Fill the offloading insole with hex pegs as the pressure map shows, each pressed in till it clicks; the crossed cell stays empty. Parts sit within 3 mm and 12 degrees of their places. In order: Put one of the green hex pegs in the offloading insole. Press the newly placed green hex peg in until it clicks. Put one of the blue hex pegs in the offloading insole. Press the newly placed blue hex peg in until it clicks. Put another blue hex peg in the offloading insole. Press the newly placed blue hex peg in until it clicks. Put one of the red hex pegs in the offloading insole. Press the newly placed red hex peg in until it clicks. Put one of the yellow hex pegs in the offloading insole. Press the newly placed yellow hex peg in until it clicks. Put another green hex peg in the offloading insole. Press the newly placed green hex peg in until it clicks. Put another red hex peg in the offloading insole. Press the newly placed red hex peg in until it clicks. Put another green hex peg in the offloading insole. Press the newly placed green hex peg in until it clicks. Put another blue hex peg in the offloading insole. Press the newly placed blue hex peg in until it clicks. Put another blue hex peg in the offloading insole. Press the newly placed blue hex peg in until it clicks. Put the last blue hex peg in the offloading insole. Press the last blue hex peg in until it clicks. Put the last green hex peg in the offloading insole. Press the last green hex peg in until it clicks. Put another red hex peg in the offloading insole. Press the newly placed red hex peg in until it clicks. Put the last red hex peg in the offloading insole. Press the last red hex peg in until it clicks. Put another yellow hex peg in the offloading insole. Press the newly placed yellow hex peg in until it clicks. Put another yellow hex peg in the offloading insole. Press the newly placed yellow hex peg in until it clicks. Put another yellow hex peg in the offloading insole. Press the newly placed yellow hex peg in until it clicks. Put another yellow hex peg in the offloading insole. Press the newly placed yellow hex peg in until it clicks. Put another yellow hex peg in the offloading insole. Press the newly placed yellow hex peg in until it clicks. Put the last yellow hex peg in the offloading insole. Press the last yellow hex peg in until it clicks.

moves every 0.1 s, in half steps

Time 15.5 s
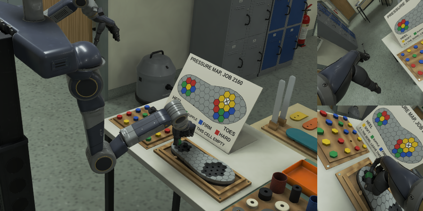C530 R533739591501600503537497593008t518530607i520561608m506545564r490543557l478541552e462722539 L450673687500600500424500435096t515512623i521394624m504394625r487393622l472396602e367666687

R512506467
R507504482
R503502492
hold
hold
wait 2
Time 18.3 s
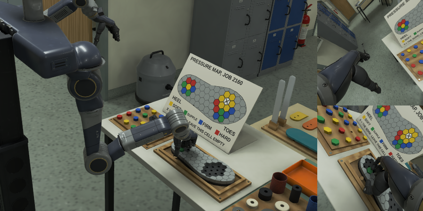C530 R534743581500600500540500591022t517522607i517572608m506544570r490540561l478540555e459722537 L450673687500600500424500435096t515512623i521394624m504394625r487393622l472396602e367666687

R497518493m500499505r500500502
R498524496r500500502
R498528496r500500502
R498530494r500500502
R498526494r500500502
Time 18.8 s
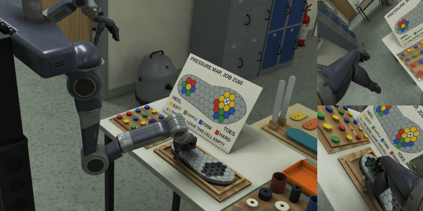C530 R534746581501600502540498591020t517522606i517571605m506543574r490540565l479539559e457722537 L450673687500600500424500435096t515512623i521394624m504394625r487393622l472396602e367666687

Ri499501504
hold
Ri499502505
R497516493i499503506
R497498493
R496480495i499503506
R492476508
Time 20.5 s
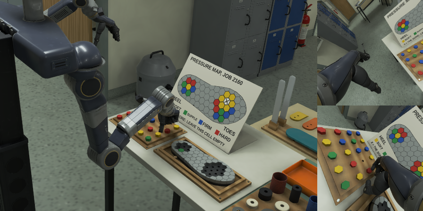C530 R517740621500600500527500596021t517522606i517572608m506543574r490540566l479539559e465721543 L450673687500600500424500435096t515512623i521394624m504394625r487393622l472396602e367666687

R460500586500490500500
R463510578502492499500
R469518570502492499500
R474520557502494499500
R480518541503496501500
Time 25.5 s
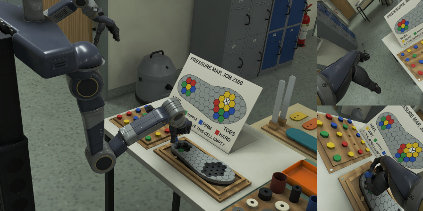C530 R530739595502600502534497594008t518530607i521561609m507545563r490542556l478542551e461722539 L450673687500600500424500435096t515512623i521394624m504394625r487393622l472396602e367666687

R514506470t502512494r500501500
R508506484
R503502492
hold
hold
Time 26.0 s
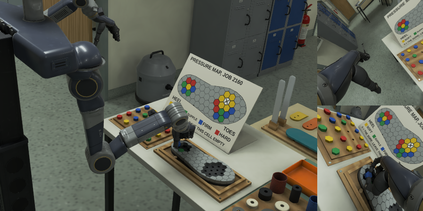C530 R532740591502600502535498594008t519530608i521561609m507545563r490543556l478542551e461722539 L450673687500600500424500435096t515512623i521394624m504394625r487393622l472396602e367666687

hold
hold
hold
R497500499
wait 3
R501506497500508500500
R503514497500514500500
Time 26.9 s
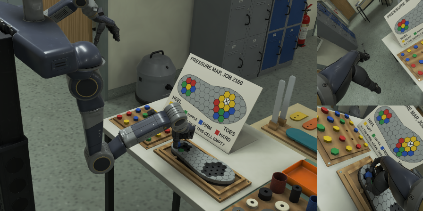C530 R532742591502600502538498592008t519530608i521561609m507545563r490543556l478542551e460722538 L450673687500600500424500435096t515512623i521394624m504394625r487393622l472396602e367666687

R501516497
R499516498
R498514496
R498510496
hold
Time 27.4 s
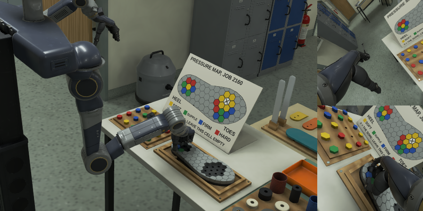C530 R532745591502600502540498591008t519530607i521561609m507545563r490543556l478542551e458722538 L450673687500600500424500435096t515512623i521394624m504394625r487393622l472396602e367666687

hold
Rt502509495i499488493
R499502498t501503499i500496498
R499500498t500499500i501501500
R499498498t499498500i501502500
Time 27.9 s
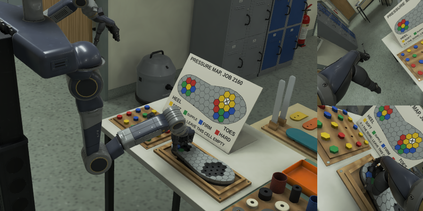C530 R532745591502600502540498591009t519529607i521562609m507545563r490543556l478542551e458722538 L450673687500600500424500435096t515512623i521394624m504394625r487393622l472396602e367666687

R498490496t500496500i501504500
R496484491t500495500i501505500
R491486480499502503500t499492499i499509499m500499505r500499502l500498504
R486496471497500503500t498495500i497507499m500498507r500498506l500499503
R487504475t498498499m500499508r500499504l501498506
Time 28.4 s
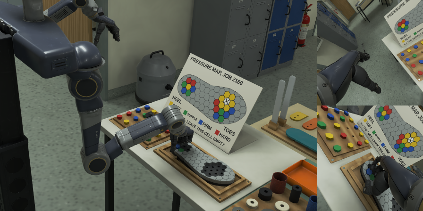C530 R530743587501600500541499591021t517521607i519572608m507543569r490541560l478540554e457723537 L450673687500600500424500435096t515512623i521394624m504394625r487393622l472396602e367666687

R492510486i497501499m500500506l501499503
R497518493r500500502l500500503
R500526496m500501502l500500502
R500528496i499500501r500500502
R498530494497502503500m500500501r500500502l500500502
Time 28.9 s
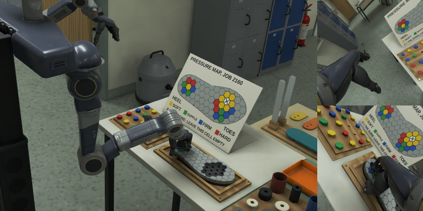C530 R530746586501600501540498591021t517521606i517571605m507544574r490541563l478539558e455723537 L450673687500600500424500435096t515512623i521394624m504394625r487393622l472396602e367666687

R499526492i499501503r500500502
Ri499501504r500500502l501500501
R497520493i499502505
Ri498502506r500499501
R497516493
R497498493i498503506r500499501
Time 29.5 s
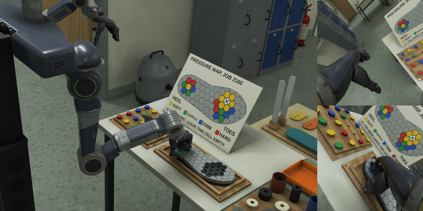C530 R530746586501600502541498591020t517521606i517571606m507543574r490540566l479539559e454723537 L450674687500600500424500435096t515512623i521394624m504394625r487393622l472396602e367666687

R498480494i498504506
R497476508
R493478525i500500499
R489482546500504500500i501498497
R484484565500506500500i501498497
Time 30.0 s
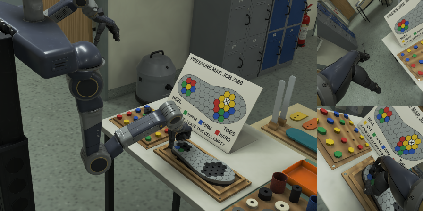C530 R528741593500600500543500590021t517521606i516573609m507543574r490540566l479539559e458723538 L450673687500600500424500435096t515512623i521394624m504394625r487393622l472396602e367666687

R481490579500506500500
R482496590499506498500
R480500593500506500500
R480500593502506499500e533492521
R479498594502506499500e534490525
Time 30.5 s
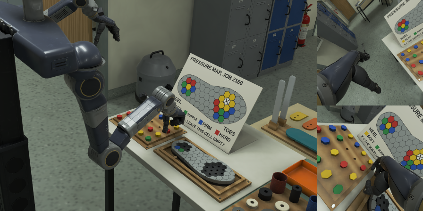C530 R523740619500600499548501588021t517521606i517572608m507543574r490540566l479539559e465721543 L450673687500600500424500435096t515512623i521394624m504394625r487393622l472396602e367666687

R478498592502508499500e534488535
R478498592502508499500
R480500591502506499500
R481508584502506499500
R483518574502506499500
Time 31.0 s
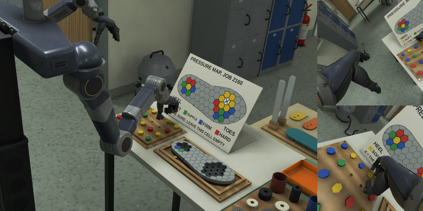C530 R518742645500600500554501584021t517521606i517572608m507543574r490540566l479539559e473717554 L450673687500600500424500435096t515512623i521394624m504394625r487393622l472396602e367666687

R487520557502504499500
R490518543502504499500
R494516526
R497514512
R499506503500500500500
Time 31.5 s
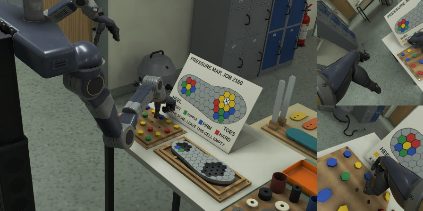C530 R516746654500600500556500583021t517522606i517572608m507543574r490540566l479539559e475714561 L450673687500600500424500435096t515512623i521394624m504394625r487393622l472396602e367666687

R499500498
hold
hold
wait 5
R501508497500496500500t500505500i500495499
R501518497500494500500
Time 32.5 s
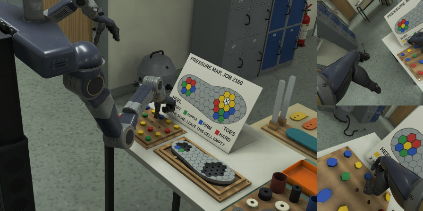C530 R516747654500600500555500584020t517522606i517571608m507543574r490540566l479539559e475714561 L450673687500600500424500435096t515512623i521394624m504394625r487393622l472396602e367666687

R500514496i501495500
Rt501502500i501495500
Ri501495500
Rt500502500i500495500
Rt500503500i500495500
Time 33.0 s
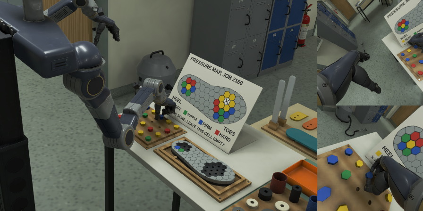C530 R516749654500600500553500584010t517527606i518563608m507543574r490540566l479539559e475714560 L450673687500600500424500435096t515512623i521394624m504394625r487393622l472396602e367666687

Rt500504500i500495500
Rt500501499i500498499
Rt500506497i501494496m500500498r500501498l500500498
Rt501510495i502490494m500500497r500500497
Rt501511495i502489494m500500497l500500497
Rt501511495i503487493m500500497r500500497
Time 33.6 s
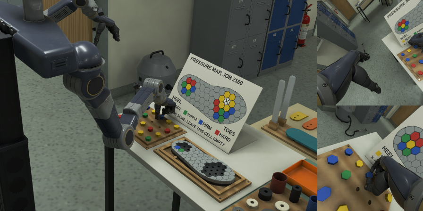C530 R516749654500600500554500584008t518530606i518562608m507543571r490540564l479540557e475714560 L450673687500600500424500435096t515512623i521394624m504394625r487393622l472396602e367666687

Rm500500497r500500497l501501498
R499498498m500500497r500500497l501501498
R499490498
R499480498m500500497r500500497l500500498
R501468497
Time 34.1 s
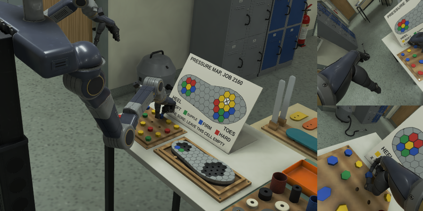C530 R516747654500600500553500584008t518530607i520562608m507543567r491540560l479540554e475714560 L450674687500600500424500435096t515512623i521394624m504394625r487393622l472396602e367666687

R500464496m500500497r500501497l500500498
R505470485500498500500
R510476472500496500500
R518480451501496502500m500501498r499501499l500501499
R524482433503496501500
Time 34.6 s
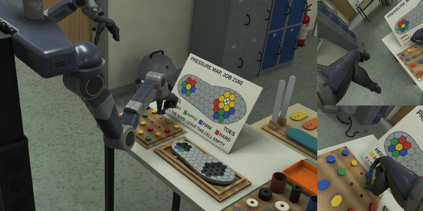C530 R518739648500600500552500586008t518530607i520562608m507544564r490541557l479541552e476715558 L450674687500600500424500435096t515512623i521394624m504394625r487393622l472396602e367666687

R531490418502494499500
R534496410500492500500m500501500r500502499
R535498407500492500500
R537500406500492500500
R537500406501492502500
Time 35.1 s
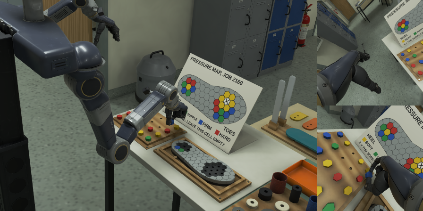C530 R528738624500600501546499589008t518530607i520562608m507545563r490543556l478541551e471719546 L450673687500600500424500435096t515512623i521394624m504394625r487393622l472396602e367666687

R534500405501492502500
R534500405500492500500
R535500407500492500500
R532502415500492500500
R529506425500494500500
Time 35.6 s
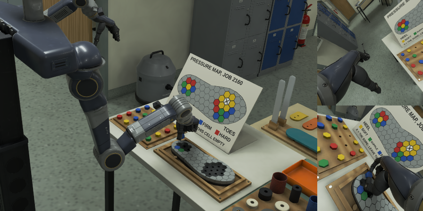C530 R537738599500600502538498592008t518530607i520562608m507545563r490543556l478541551e468720540 L450673687500600500424500435096t515512623i521394624m504394625r487393622l472396602e367666687

R522508439501494502500
R516506454
R512504471500498500500
R506504482
R501502491
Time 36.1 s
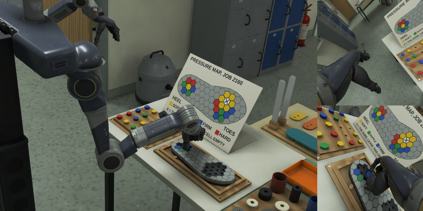C530 R541740588499600503535497593008t518530607i520562608m507545563r490543556l478541551e469720539 L450673687500600500424500435096t515512623i521394624m504394625r487393622l472396602e367666687

hold
hold
hold
Rt502511495
hold
hold
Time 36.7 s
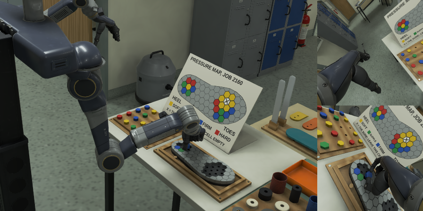C530 R541740588499600503536498593008t519530607i520562608m507545563r490543556l478541551e469720539 L450673687500600500424500435096t515512623i521394624m504394625r487393622l472396602e367666687

R500500500
hold
hold
R497498499
R499502498502498499500
R503510497504496500500
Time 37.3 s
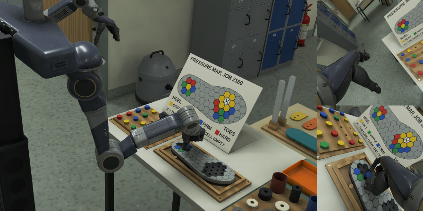C530 R542741588499600504534497594008t519530607i520562608m507545563r490543556l478541551e469720539 L450673687500600500424500435096t515512623i521394624m504394625r487393622l472396602e367666687

R505516496
R501516497503498501500
R498514496
R498512496
R498508496
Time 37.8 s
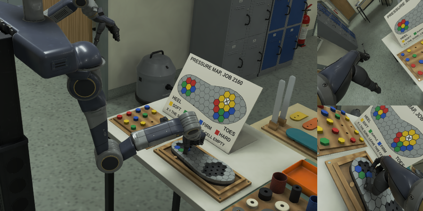C530 R542745587499600506533495594009t520530607i520562608m507545563r490543556l478541551e468721539 L450673687500600500424500435096t515512623i521394624m504394625r487393622l472396602e367666687

hold
hold
hold
hold
Rt500506497i500493497
R499502498t499500500i500499500
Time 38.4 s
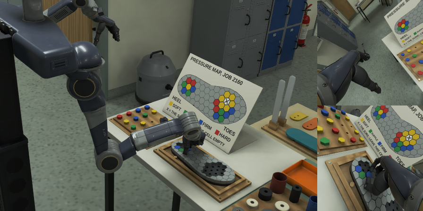C530 R542745587499600506533495594009t520530607i520562608m507545563r490543556l478541551e468721538 L450673687500600500424500435096t515512623i521394624m504394625r487393622l472396602e367666687

Rt500498500i500501500
R499498498t500497500i500503500
R498490496497500499500t500495501i500504500
R497484493496500500500t499493500i499509500m500499503r500499502l500499502
R492486482496500500500t498495499i498508499m500499507r500497503l500499504
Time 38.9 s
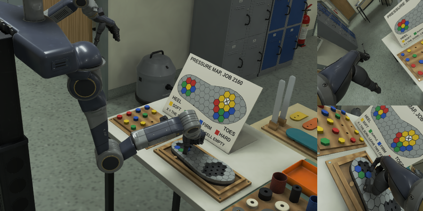C530 R542743587499600504533497594017t519524607i519567608m507545564r490543556l478541552e469721539 L450673687500600500424500435096t515512623i521394624m504394625r487393622l472396602e367666687

R488494471495500498500i498505499m500498507r500499505l500499503
R490504476495500498500m500500506r500499503l501499505
R495510487t499500500i499500500m500500504r500500502
R497518493m500500503r500500502l501499504
R498524496r500500502l500500502
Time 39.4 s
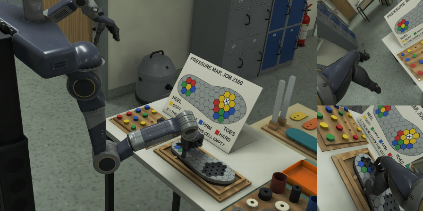C530 R540744582500600501533499594021t517522606i517572607m507544573r490541562l479539558e466721538 L450673687500600500424500435096t515512623i521394624m504394625r487393622l472396602e367666687

R498528496498500501500r500500502
R498530494i499501502m500500501r500500502
R498526494i499501503r500500502
R498524496i499501503r500500502
Rt500499502
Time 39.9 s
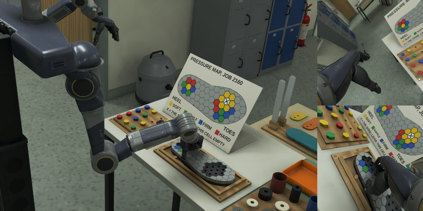C530 R540746582501600501533499594020t516523605i517572606m507543574r490541565l479539559e465721538 L449673687500600500424500435096t515512623i521394624m504394625r487393622l472396602e367666687

Rt500499503i499501504r500499501
R498520496
R498502496i499501504
R498484496t501499503
R494476507t501499501i499502503
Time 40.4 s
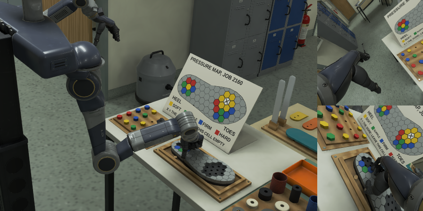C530 R540745582500600500533500594021t516522608i516572610m507543574r490540566l479539559e466721538 L450674687500600500424500435096t515512623i521394624m504394625r487393622l472396602e367666687

R488476523t500500499i500501500
R478482542500498500500i501499498
R474484561500496500500
R469490576500494500500i500499498
R466498584500494500500
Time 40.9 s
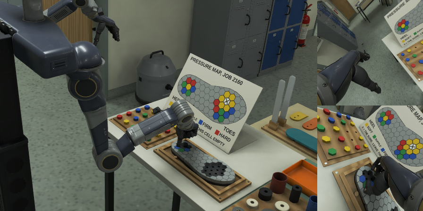C530 R534740596500600500531501595021t517522607i517572608m507543574r490540566l479539559e467721540 L450673687500600500424500435096t515512623i521394624m504394625r487393622l472396602e367666687

R463500587502496499500
R462500585502496499500
R465508577502494499500
R470518569
R476520556500496500500
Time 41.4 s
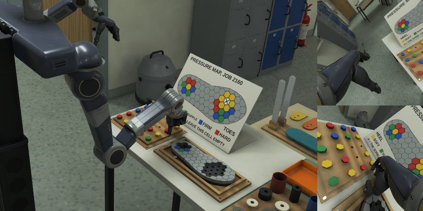C530 R525742619500600500526500596021t517522607i517572607m507543574r490540566l479539559e469720544 L450673687500600500424500435096t515512623i521394624m504394625r487393622l472396602e367666687

R480520541
R489516524
R493512514
R497506503
R499502498
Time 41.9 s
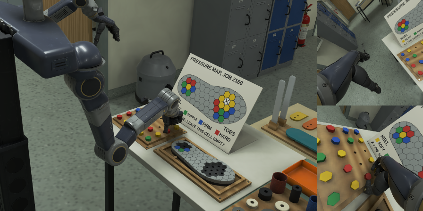C530 R522746626500600499525501597021t517522607i517572607m507543574r490540566l479539559e470720546 L450673687500600500424500435096t515512623i521394624m504394625r487393622l472396602e367666687

hold
hold
R501508497502498499500t501505499i501495500
R501516497
R501512497500498500500t501504500i501495500
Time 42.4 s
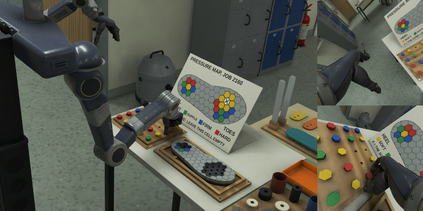C530 R522749626500600500524500597014t517526606i518567607m507543574r490540566l479539559e469720545 L450673687500600500424500435096t515512623i521394624m504394625r487393622l472396602e367666687

Rt500502500i500495500
Ri500495500
Rt500502500i500495500
Rt500503500i500495500
Rt500504500i500495500
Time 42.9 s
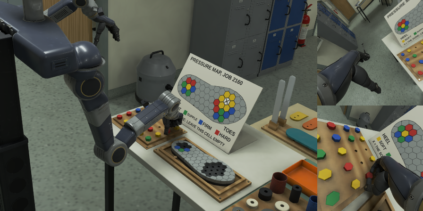C530 R523749626500600500524500597009t517528607i518561608m507543574r490540566l479539559e470720545 L450673687500600500424500435096t515512623i521394624m504394625r487393622l472396602e367666687

Rt500501499i500498499
Rt501504498i501496497m500500498r500501498l500500499
Rt500506498i501494497m500500497r500500497l500500497
R499500498t500506498i501493497m500500497r500500497
Rt500506497i501492496m500500497r500500497l501500498
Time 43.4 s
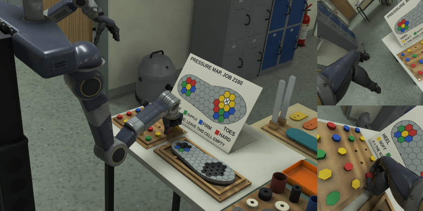C530 R523749626500600500524500597008t518530607i518562608m507543571r490540563l478539557e470720545 L450673687500600500424500435096t515512623i521394624m504394625r487393622l472396602e367666687

Rt501507497i502491496m500500497l501501498
R499500498i502490495m500500497r500501498l500501498
R499492498t500508496m500500497r500501498l500501498
R499480498
R500468500t500510495i502489494m500501498r499501498l500500498
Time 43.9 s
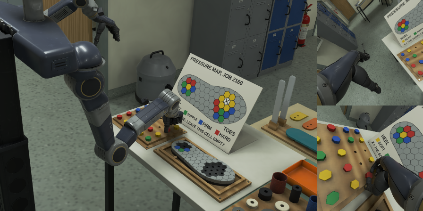C530 R523746626500600500524500597008t518530607i518562608m507544567r490541560l479541554e470720546 L450674687500600500424500435096t515512623i521394624m504394625r487393622l472396602e367666687

R501464497
R505470487t500511495i502488494m500501498r500501498l500501498
R514478472501502502500
R526482454501506502500t500512494i502487493m500500498r500501498
R538482441501508502500
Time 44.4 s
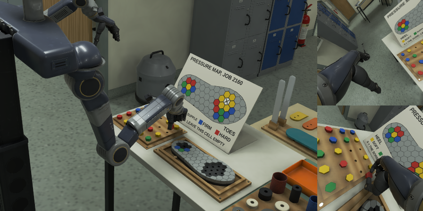C530 R527739619499600500527500596008t518530608i518562608m507545564r490543557l478542552e472719546 L450673687500600500424500435096t515512623i521394624m504394625r487393622l472396602e367666687

R547490426502508504500
R552496417502508504500
R548502419500508504500
R543506428499508503500
R535508444501506502500
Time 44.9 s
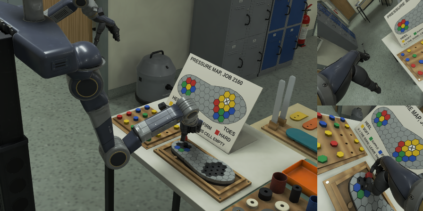C530 R540739598496600501534500594008t518530608i518562608m507545564r490543557l478542552e473719542 L450673687500600500424500435096t515512623i521394624m504394625r487393622l472396602e367666687

R526506459501504502500
R516504471e509498490
R508504484
R503502492
R501500497500502500500
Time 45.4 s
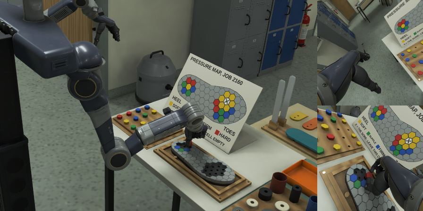C530 R543740593496600502535500594008t518530608i518562608m507545564r490543557l478542552e474719540 L450673687500600500424500435096t515512623i521394624m504394625r487393622l472396602e367666687

hold
hold
R499506498497496503500
R499514498494492507500
R499516498
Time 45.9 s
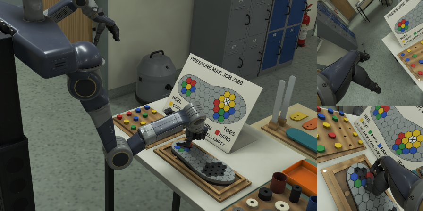C530 R543743593492600499532504595008t518530608i518562608m507545564r490543557l478542552e476718541 L450673687500600500424500435096t515512623i521394624m504394625r487393622l472396602e367666687

R499514498
R499512498
R499508498
R499506498
hold
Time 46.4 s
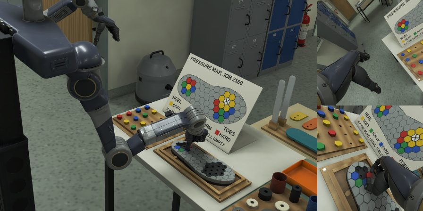C530 R544745593493600499532503595008t518530607i518562608m507545564r490543557l478542552e475718540 L450673687500600500424500435096t515512623i521394624m504394625r487393622l472396602e367666687

hold
hold
R500500500t500509495i502490495m500500499l500500499
Rt500503499i501496499l500500499
R499498498t500499500i500501500m500500501l500500501
R499496498t500498500i500502500m500500501l500500501
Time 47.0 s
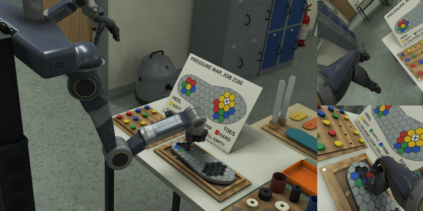C530 R544745593492600499532503595009t518529607i518562609m507545564r490543556l478542551e475718540 L450673687500600500424500435096t515512623i521394624m504394625r487393622l472396602e367666687

R498490496501500497500t500496500i499504500
R496484491502500495500t500495501i499505500
R493488477501500493500t499493500i499509499m500499504r500499502l501498503
R489496470501500491500t499496499i499507499m500500506r500498506l500499502
R492504475501500493500m500500506l501498505
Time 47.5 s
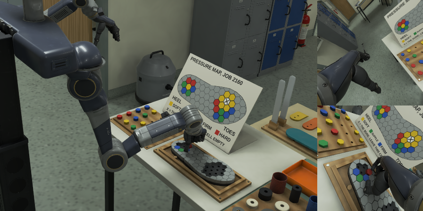C530 R542743589499600500533501595021t517521607i517572608m507544569r490541561l478540554e472720539 L450673687500600500424500435096t515512623i521394624m504394625r487393622l472396602e367666687

R496512484500500496500i500501500m499500506l500500503
R499518492r500500502l500500503
R498524496r500500502l500500502
R498528496m500500501r500500502
R498530494r500500502
